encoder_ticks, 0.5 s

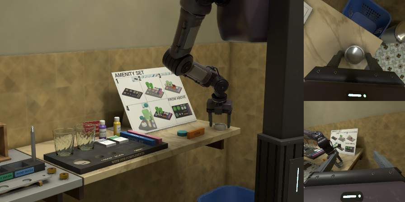R joints -27 81 -45 82 65 52 -95, 358 -407 1039, 70 71 -7, 71 -70 -3, 110. L joints 31 3 -72 65 -33 -49 -122, 424 -127 825, 24 -23 -94, -70 -71 0, 70. Torso joints 901. Base. Camera -1122 1030 1290, 87 -45 -18, -46 -89 0
1737,2964,1537,2984,2788,2636,968,110,2401,2077,1231,2785,1675,1485,665,70,901,0,0,2048

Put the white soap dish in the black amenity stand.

1737,2964,1537,2984,2788,2636,967,110,2401,2077,1231,2783,1675,1487,665,30,901,0,0,2048
